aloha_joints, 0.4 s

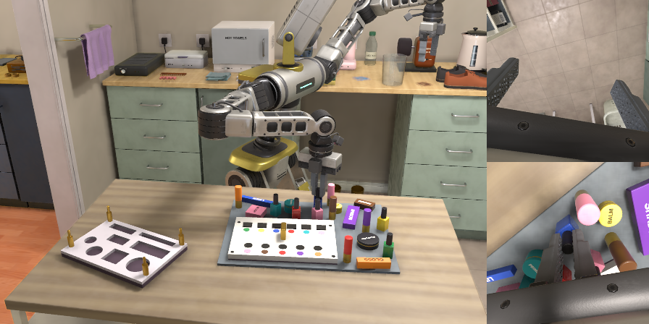R joints 110 75 -111 124 -87 86 -50, 348 -307 63, -1 0 -100, 99 13 -1, 13. L joints -11 131 25 84 130 -102 12, 381 398 326, 0 0 -100, 0 100 0, 110. Torso joints 393. Base. Camera 964 -1427 738, -57 71 -42, 79 61 -2
[-0.184, 2.287, 0.439, 1.473, 2.268, -1.783, 0.211, 1.00, 1.924, 1.313, -1.942, 2.163, -1.511, 1.502, -0.866, 0.12, 0.393, 0.000, 0.000, 0.000]

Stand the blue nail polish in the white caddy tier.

[-0.184, 2.287, 0.439, 1.473, 2.268, -1.783, 0.212, 1.00, 1.995, 1.338, -1.867, 2.152, -1.429, 1.613, -0.894, 0.08, 0.393, 0.000, 0.000, 0.000]
